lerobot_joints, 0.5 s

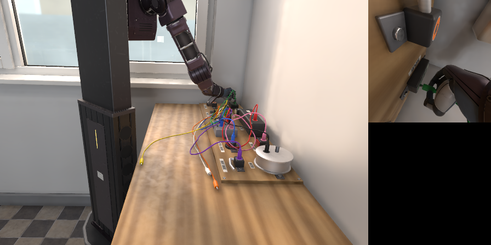R joints 22 19 -45 61 -56 -46 34, 576 -239 56, 45 -78 -43, 88 47 7, 0, tips 12 31 88, 16 49 91, 5 37 52, -8 36 47, -18 35 42. Torso joints 820. Base. Camera -624 -864 420, 71 60 -36, 65 -76 3
{"j1.pos": 22.0, "j2.pos": 19.1, "j3.pos": -45.1, "j4.pos": 60.7, "j5.pos": -56.1, "j6.pos": -45.6, "j7.pos": 33.9, "grip.pos": 0, "thumb_x.pos": 11.9, "thumb_y.pos": 30.8, "thumb_z.pos": 88.4, "index_x.pos": 15.6, "index_y.pos": 48.7, "index_z.pos": 90.9, "middle_x.pos": 5.5, "middle_y.pos": 37.5, "middle_z.pos": 52.4, "ring_x.pos": -8.1, "ring_y.pos": 36.0, "ring_z.pos": 46.9, "little_x.pos": -18.4, "little_y.pos": 35.3, "little_z.pos": 42.3, "t1.pos": 819.5, "forward.pos": 0.0, "left.pos": 0.0, "turn_left.pos": 0.0}

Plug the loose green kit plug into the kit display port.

{"j1.pos": 21.9, "j2.pos": 18.9, "j3.pos": -45.1, "j4.pos": 58.9, "j5.pos": -58.3, "j6.pos": -44.4, "j7.pos": 38.0, "grip.pos": 0, "thumb_x.pos": 18.9, "thumb_y.pos": 55.8, "thumb_z.pos": 70.5, "index_x.pos": 21.6, "index_y.pos": 22.7, "index_z.pos": 69.9, "middle_x.pos": 5.4, "middle_y.pos": 37.5, "middle_z.pos": 52.3, "ring_x.pos": -8.3, "ring_y.pos": 35.3, "ring_z.pos": 46.8, "little_x.pos": -18.1, "little_y.pos": 35.3, "little_z.pos": 42.2, "t1.pos": 819.3, "forward.pos": 0.0, "left.pos": 0.0, "turn_left.pos": 0.0}
